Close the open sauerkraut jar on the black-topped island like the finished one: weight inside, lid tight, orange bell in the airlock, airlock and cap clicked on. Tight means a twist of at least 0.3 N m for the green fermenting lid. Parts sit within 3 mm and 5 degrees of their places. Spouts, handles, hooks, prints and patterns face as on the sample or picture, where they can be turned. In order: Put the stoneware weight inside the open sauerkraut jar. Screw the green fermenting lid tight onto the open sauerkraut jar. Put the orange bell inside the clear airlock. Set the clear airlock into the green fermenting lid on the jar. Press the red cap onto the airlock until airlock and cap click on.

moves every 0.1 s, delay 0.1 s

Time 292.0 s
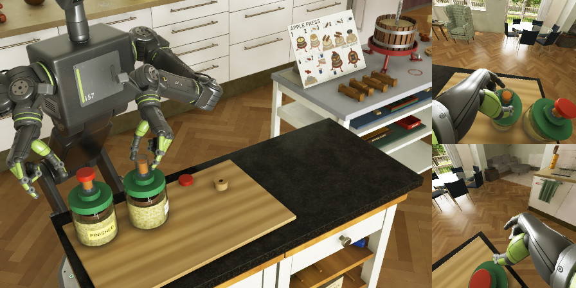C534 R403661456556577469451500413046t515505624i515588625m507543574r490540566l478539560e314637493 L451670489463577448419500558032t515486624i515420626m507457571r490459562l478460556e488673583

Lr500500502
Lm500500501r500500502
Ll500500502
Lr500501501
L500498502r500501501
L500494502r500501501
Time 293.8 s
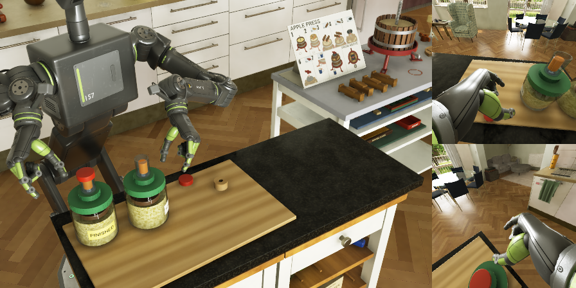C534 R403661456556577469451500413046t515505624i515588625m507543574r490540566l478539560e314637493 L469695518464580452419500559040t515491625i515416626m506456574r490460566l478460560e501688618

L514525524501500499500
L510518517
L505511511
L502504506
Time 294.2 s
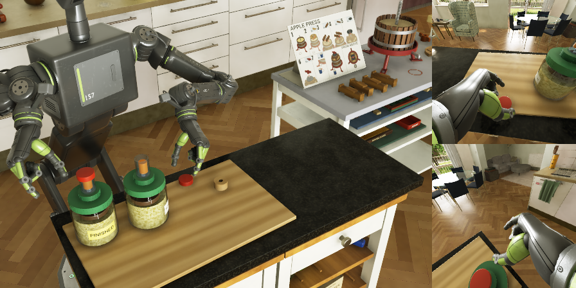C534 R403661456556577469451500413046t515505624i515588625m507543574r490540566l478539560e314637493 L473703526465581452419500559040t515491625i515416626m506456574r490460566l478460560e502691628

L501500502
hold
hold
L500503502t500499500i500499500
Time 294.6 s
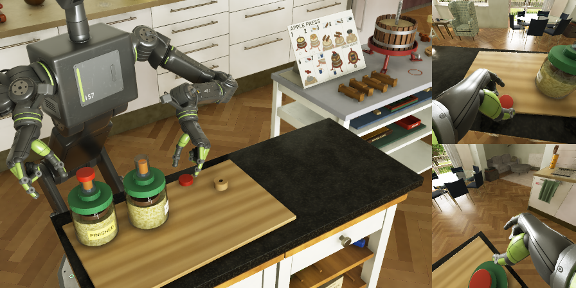C534 R403661456556577469451500413046t515505624i515588625m507543574r490540566l478539560e314637493 L474704526465581453419500559040t515491625i515416626m506456574r490460566l478460560e502692630

L500508502t500493500i500505500m500500499l501500499
L500514501t500498500i500502500m500501500l501500500e499503504
L500517501500500500500t500493500i500506500m500500499r500500499l500500499
L501514501t500502500i500499500m500500501r500499500l500501500
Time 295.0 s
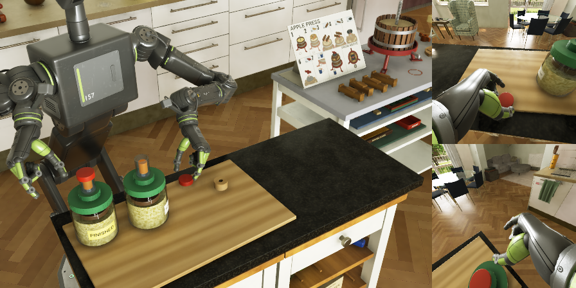C534 R403662456556577469451500413046t515505624i515588625m507543574r490540566l478539560e314637493 L474709526465581453419500559035t515487625i515418626m506457574r490460566l479460559e501693631

L501510501
L500505501r500500501
hold
hold
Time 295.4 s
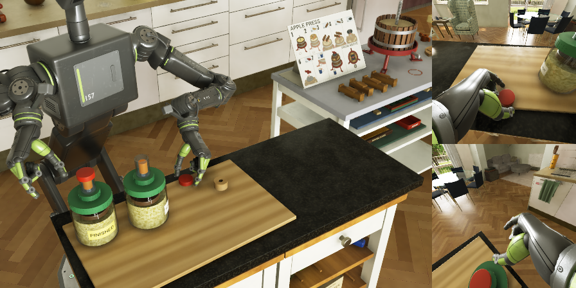C534 R403661456556577469451500413046t515505624i515588625m507543574r490540566l478539560e314637493 L474713526465581453419500559037t515489625i515418626m506456575r490460566l479461559e500695632

Lt500495500i500504500
hold
Lt500495500i500504500
Lt500496500i500505500
Lt500496500i500506500
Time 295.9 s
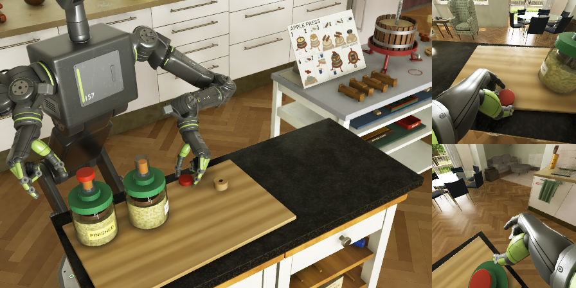C534 R403661456556577469451500413046t515505624i515588625m507543574r490540566l478539560e314637493 L474713526465581453419500559029t515483625i515423626m506456575r490460566l479461559e500695632

Lt500496500i500506500
Lt500496500i500507500
Lt500497499i500505499
Lt501489498i501512497m500500497r500500498l500499498
Lt501481496i502518495r500500497l501500497
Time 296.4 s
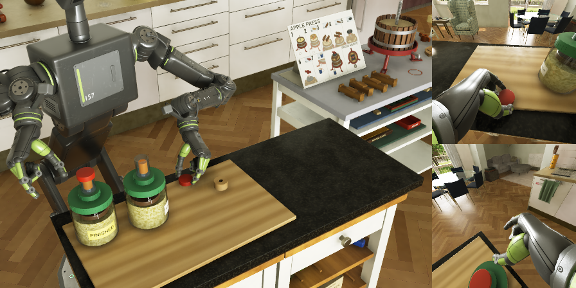C534 R403661456556577469451500413046t515505624i515588625m507543574r490540566l478539560e314637493 L474713526465581453419500559024t515481624i515428626m506456574r490460566l479461559e500695632

Lt501479495i502519495m500500497r500500497l501499497
Lt502478495i503520495m500500497r500500497l501499497
Lm500500497r500500497
Lm500500497r500500497l500500498
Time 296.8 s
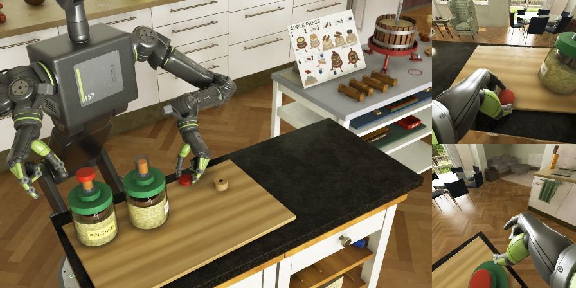C534 R403661456556577469451500413046t515505624i515588625m507543574r490540566l478539560e314637493 L474713526465581453419500559023t515480624i516429625m506456570r490460562l479460555e500695632

Lm500500497r500500497l500500498
hold
L500494502m500500497r500499497l500499498
L499486501
L498475497m500500497
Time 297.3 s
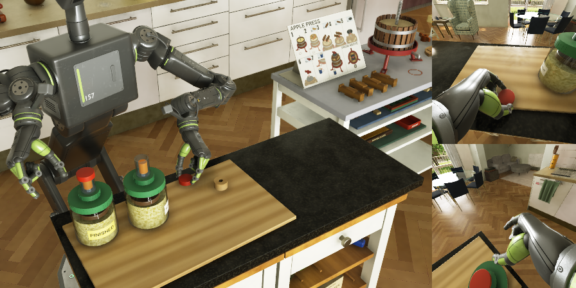C534 R403661456556577469451500413046t515505624i515588625m507543574r490540566l478539560e314637493 L474712526465581453419500559023t515480624i516429625m506456566r490460559l479460553e501694632

L495465494m500499498r500499499l500499499
L493456491
L492449488e507475467
L492447487m500499499r499499499e506470465
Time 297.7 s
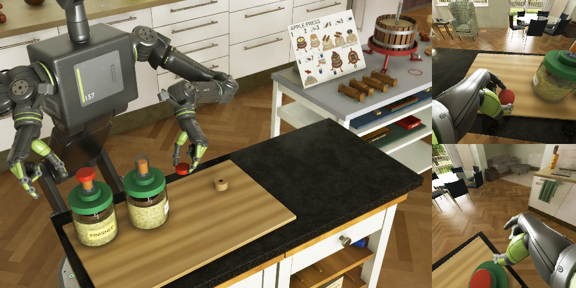C534 R403661456556577469451500413046t515505624i515588625m507543574r490540566l478539560e314637493 L472698523465581453419500559023t515480624i516429625m506456563r490458557l478458551e502689624

L492446487
L491447487
L489448485
L485454478
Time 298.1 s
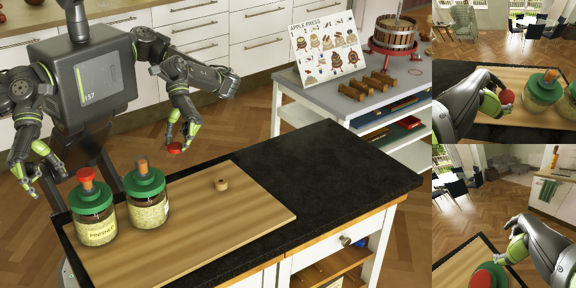C534 R403661456556577469451500413046t515505624i515588625m507543574r490540566l478539560e314637493 L469675517465581453419500559024t515480624i516429625m506455562r490458556l478458551e504676608

L481463470
L477477462e484470464
L474488458e482469467
L476496461e480482471
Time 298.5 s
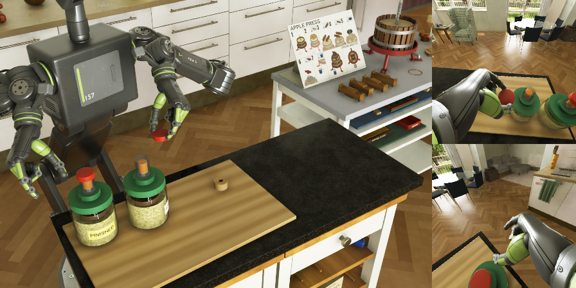C534 R403661456556577469451500413046t515505624i515588625m507543574r490540566l478539560e314637493 L460660504465581453420500559024t515480624i516429625m506455562r490458556l478458551e498663591

L480502468e480495476
L487506480e486501485
L494507491e493503493
L498504498t503479495i501520495r500499499
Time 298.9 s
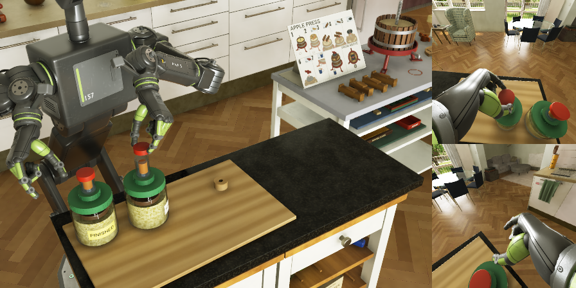C534 R403661456556577469451500413046t515505624i515588625m507543574r490540566l478539560e314637493 L451660489465581453420500559024t515480624i516429625m506455562r490458556l478458551e490658581

L500501501
hold
hold
L499502502
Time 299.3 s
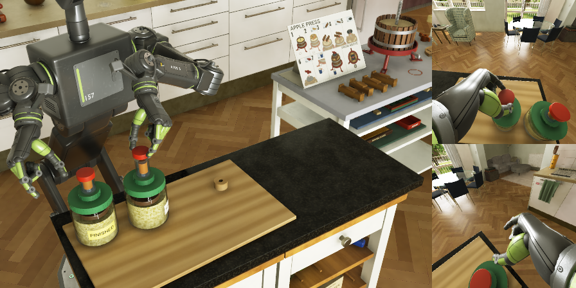C534 R403661456556577469451500413046t515505624i515588625m507543574r490540566l478539560e314637493 L451662488465581453419500559023t516480624i514428625m506455562r490457556l478458551e489659581

L499505502
L500507502
L501507502
L501506502
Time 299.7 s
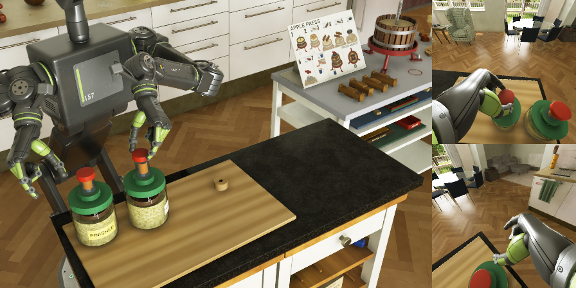C534 R403661456556577469451500413046t515505624i515588625m507543574r490540566l478539560e314637493 L451664488465581453419500559023t516480624i514428625m506455562r490457556l478458551e490660581

L500505501t500484497i502516497
L500503501t500495499i501505499
Lt500501500i500499500
Lt500503500i500497500
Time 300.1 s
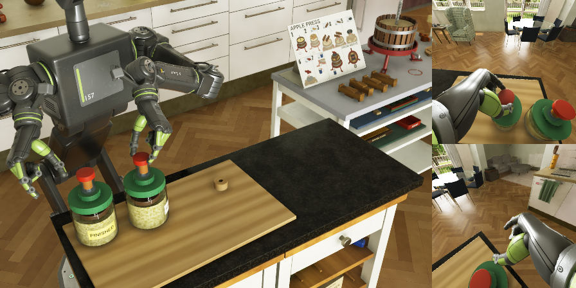C534 R403661456556577469451500413046t515505624i515588625m507543574r490540566l478539560e314637493 L451666488465581453419500559025t516481624i514427626m506455562r490457556l478458551e490662581

Lt500505500i500495500
Lt499507500i500492500m500501505r500502504l501502502
Lt499504500i501494500m500501506r500501504l501503503
Li501497500m500500506r500502507l500501504
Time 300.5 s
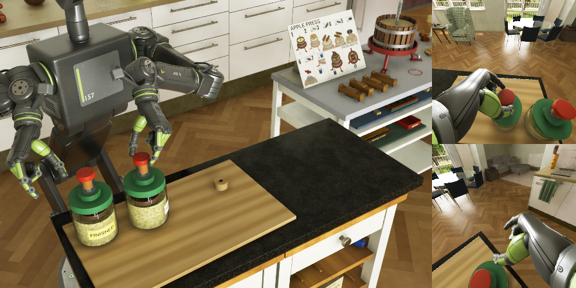C534 R403661456556577469451500413046t515505624i515588625m507543574r490540566l478539560e314637493 L451667488465581453419500559032t516485624i514422626m506455564r490458556l478459551e490662581

Li501500500m500500506l500501503
Lm500501505r500500504
Lm500501504r500500502l501500502
Lr500500502l501500502
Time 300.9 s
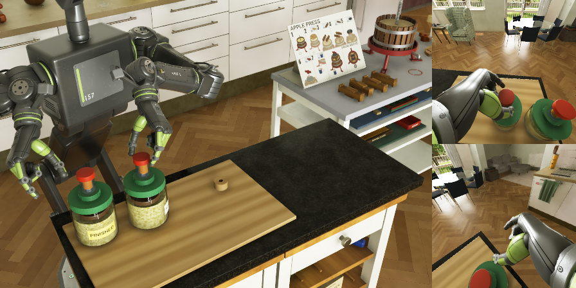C534 R403661456556577469451500413046t515505624i515588625m507543574r490540566l478539560e314637493 L451667488465581453419500559035t515487624i515419626m506456572r490459563l478461556e490662581

Lr500500502
L500498502l500500502
L500494502r500500501
L499490503l500500502
L492488507
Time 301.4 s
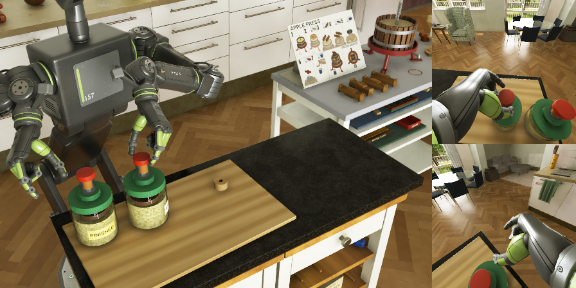C534 R403661456556577469451500413046t515505624i515588625m507543574r490540566l478539560e314637493 L451665488465581453419500559035t515487624i515419626m506456574r490459566l478461559e490661581

L486489512
L484494513
L486501512
L492508508e501502501
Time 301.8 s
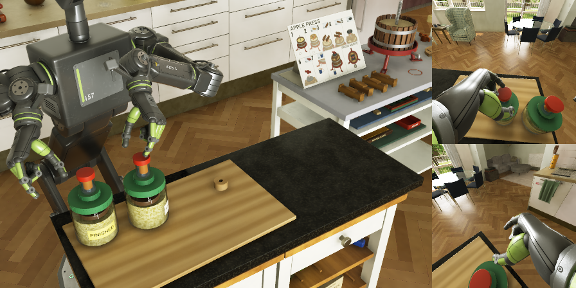C534 R403661456556577469451500413046t515505624i515588625m507543574r490540566l478539560e314637493 L446662492465581453419500559035t515487624i515419626m506456574r490459566l478461560e489660580

L497511504e501506502
L500513502e501507502
L499517501i498501500
L500520501
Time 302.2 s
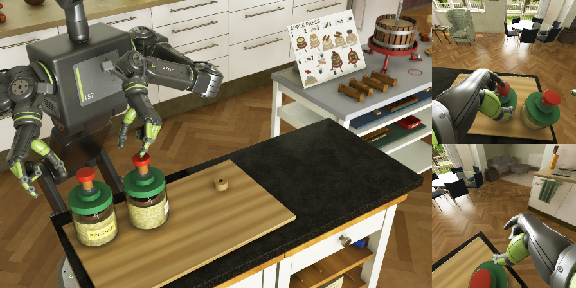C534 R403661456556577469451500413046t515505624i515588625m507543574r490540566l478539560e314637493 L444664494466580451419502559035t515487624i517419625m506456574r490459566l478461560e489661581

L500521500i497502500
L500521499
L500519498i496504500
L500516498i495504500
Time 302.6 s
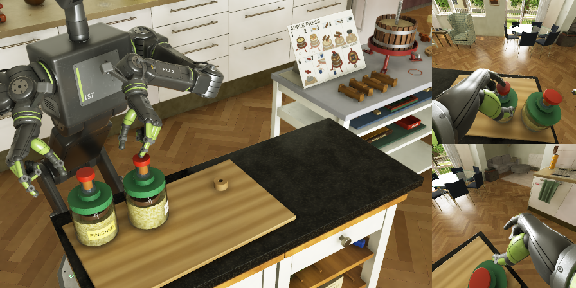C534 R403661457556577468451500413046t515505624i515588625m507543574r490540566l478539560e314637493 L444665494468579448419505559036t515487624i519417625m506456574r490459566l478461560e490662582

L500511498i494505500
L500502498506501504500i494505500
L502494497i494505500
L510492494i495506500
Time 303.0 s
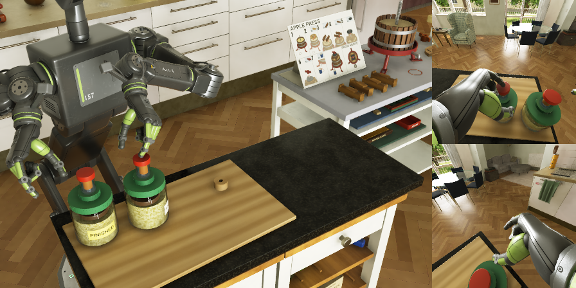C534 R403661456556577469451500413046t515505624i515588625m507543574r490540566l478539560e314637493 L444665494467580450419503559035t515487624i516418625m506456574r490459566l478461560e489661581

L516493491
L516500492i500499500
L512507494i501497500m500500501
L507510497
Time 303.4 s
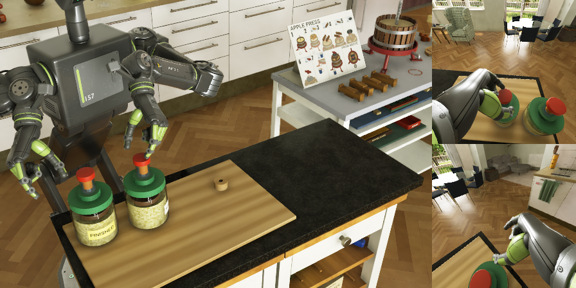C534 R403661456556577469451500413046t515505624i515588625m507543574r490540566l478539560e314637493 L450664489465581453420499560033t515487624i513422625m506457574r490459566l478461560e490661581

L502508500
L500505501i501500500
hold
hold
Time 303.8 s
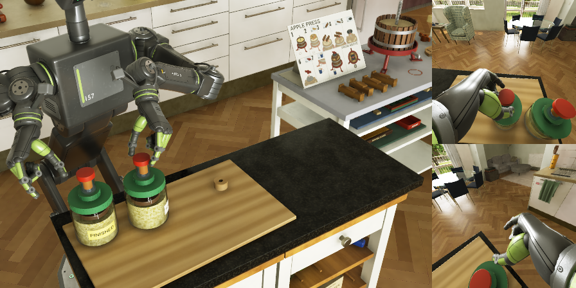C534 R403661456556577469451500413046t515505624i515588625m507543574r490540566l478539560e314637493 L451667488465581453420499560034t515487624i514420625m506457574r490459566l478461560e490663582

hold
Lt500495500i500505500
hold
Lt500495500i500505500
Lt500496500i500505500
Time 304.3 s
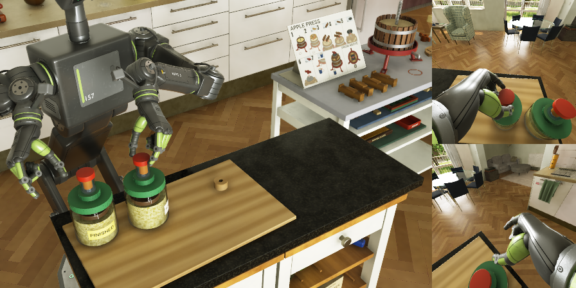C534 R403661456556577469451500413046t515505624i515588625m507543574r490540566l478539560e314637493 L451667488465581453420499560026t515482624i515425626m506457574r490459566l478461560e490663582

Lt500496500i500505500
Lt499500500i500501500
Lt500495499i501506499m500500499r500500499l500500499
Lt500489498i501512497m500500497r500500497l501500497
Lt501484497i502516496
Lm500500497r500500497l501499497
L500498502t501484497i502516497m500500497r500500497l501499497
L500497502m500500497
L500496502m500500497r500500497l500500498
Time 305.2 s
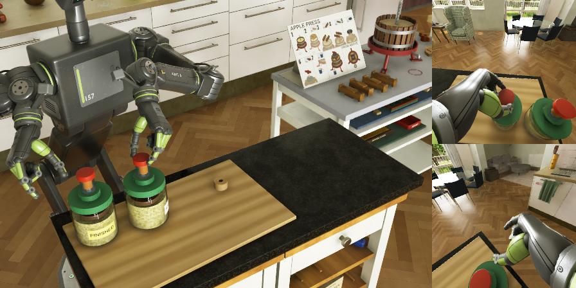C534 R403661456556577469451500413046t515505624i515588625m507543574r490540566l478539560e314637493 L451667488465581453420499559023t515480624i515428625m506456570r490459562l479460556e490663582

hold
Lm500500497r500499497l500500498
hold
Lt502484497m500500497r500499498l500499498
Lt501492499i501508499m500500499l500499500
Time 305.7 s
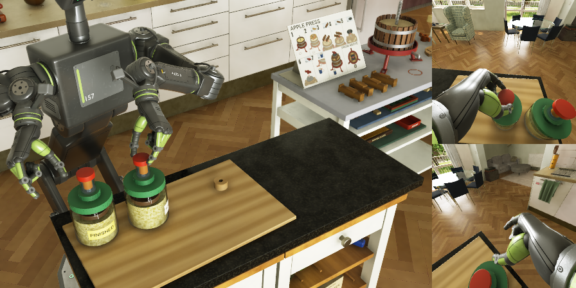C534 R403661456556577469451500413046t515505624i515588625m507543574r490540566l478539560e314637493 L451667488465581453420499559023t515480624i515428626m506456565r490459558l479460552e490662581

Lt500501500i500501500m500500502r500501501l500500501
Lt500502500i500498500
Lt500504500i500496500
L500499502t500510500i500489500m500500502r500500502l500500502
Lt500508500m500500504r500500504
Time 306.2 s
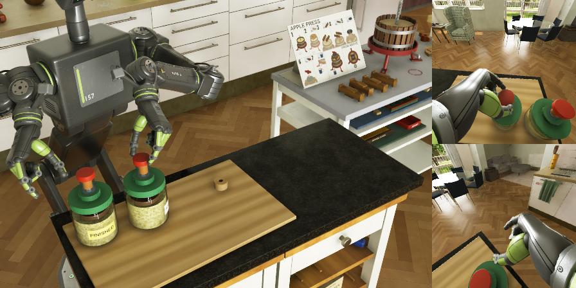C534 R403661456556577469451500413046t515505624i515588625m507543574r490540566l478539560e314637493 L451666488465581453420499560027t515483624i515425626m506456567r490460559l478460553e490662581

Lt500504500i500494500m500500505r500500504
Li500499499m500500505r500500504l500500502
L500496502t500508500i500492499
L500491502i500492500r500500502l500500502
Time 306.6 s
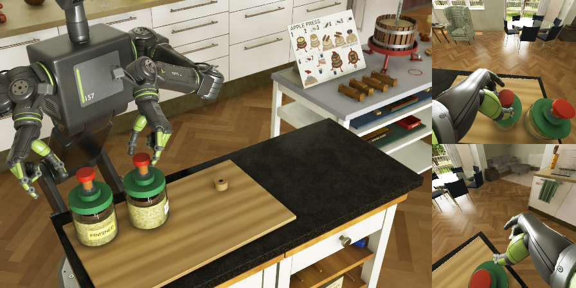C534 R403661456556577469451500413046t515505624i515588625m507543574r490540566l478539560e314637493 L451667488465581453420499560039t515490624i515416625m506457573r490460564l478460556e490662581

L500483506m500500501r500500502l500500502
L502476512e504484502
L505476525l501501502
L508484541
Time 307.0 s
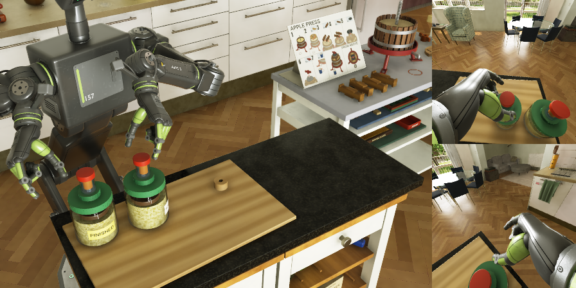C534 R403661456556577469451500413046t515505624i515588625m507543574r490540566l478539560e314637493 L452659491465581453420499559050t515498624i515408626m506457574r490460566l478460558e492657583

L510492551e525492531
L511494554500500500500e526490536
L510494550e521496533
L508495544
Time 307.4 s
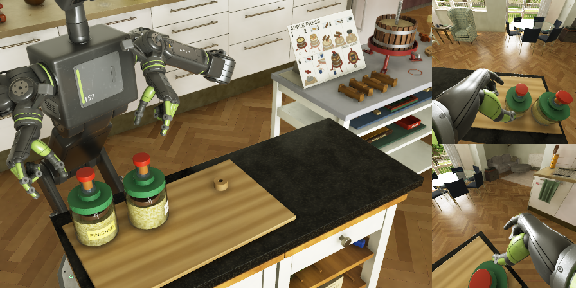C534 R403661456556577469451500413046t515505624i515588625m507543574r490540566l478539560e314637493 L456656510465581453419500559051t514498624i515408626m506457574r490460566l479461559e500655594

L506497534
L503498522
L502499512
L501499506
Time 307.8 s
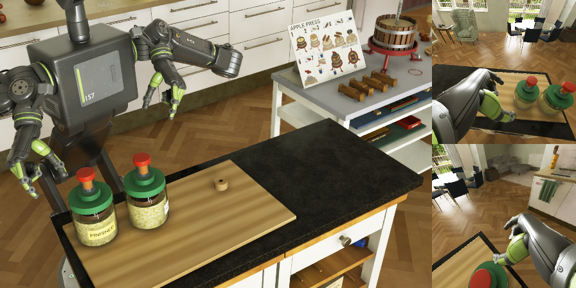C534 R403661456556577469451500413046t515505624i515588625m507543574r490540566l478539560e314637493 L458654524465581453419500559051t514498624i515408626m506457574r490460566l479461559e506656603

hold
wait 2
Lt501502500i500498499m500500501
Lt501511499i501488496m499495511r500501505l500500502
Lt499523494i503475490m498473534r498491529l500500517
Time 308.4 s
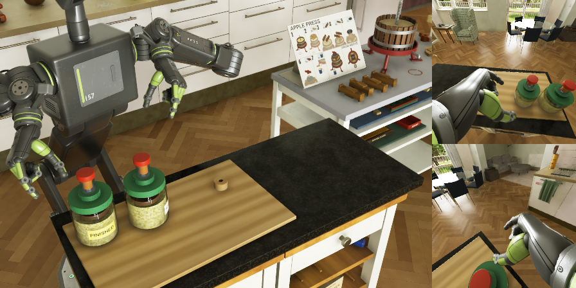C534 R403661456556577469451500413046t515505624i515588625m507543574r490540566l478539560e314637493 L459654525465581453420499559052t515499624i515407625m506457575r490460566l479461559e506656604

Lt498530487i505472487m498436537r495457547l496481540
Lt499526485i505476487m499423520r495419534l492439538
Lt500516487i503485490m500445500r498422508l488418507
Lt501507493m500476494r502453490l494439487
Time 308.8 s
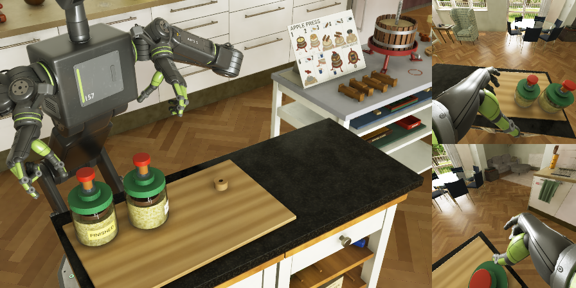C534 R403661456556577469451500413046t515505624i515588625m507543574r490540566l478539560e314637493 L459654525465581453420499559096t514529614i520378612m504398616r486419615l475440602e506656604

Lm500490496r502482491l500475483
Ll502492491
L499501500499499500500t501495505i500505505m500503504r500503504l502501501
L499504497499498500500m500505504r500505504l501502502
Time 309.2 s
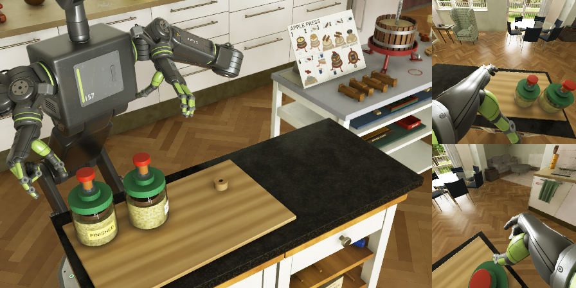C534 R403661456556577469451500413046t515505624i515588625m507543574r490540566l478539560e314637493 L459654525465581453420499559096t515536607i521370607m504371609r487370605l470380589e506656604

L497510491498496500500t500495504i500505504m500505504r500506505
L496516483497493501500t500496503i500505504m500504503r500504503
L494523476496489502500
L493529471495487502500i500501500m500501500
